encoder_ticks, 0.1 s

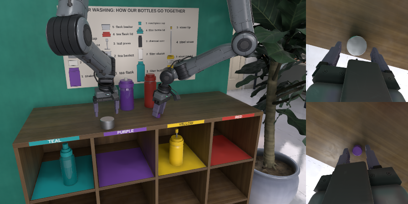R joints -5 23 -54 90 -8 -54 25, 264 -59 926, 20 17 -96, 64 -77 0, 46. L joints -38 12 -19 110 17 -56 14, 218 206 977, 25 3 -97, 12 -99 0, 83. Torso joints 768. Base. Camera -792 275 1354, 91 -26 -32, -28 -96 0
1994,2311,1433,3073,1958,1439,2333,46,1615,2189,1831,3297,2247,1413,2202,83,768,0,0,2048

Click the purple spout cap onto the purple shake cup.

1997,2307,1430,3057,1962,1450,2330,46,1615,2189,1831,3297,2247,1413,2202,83,768,0,0,2048
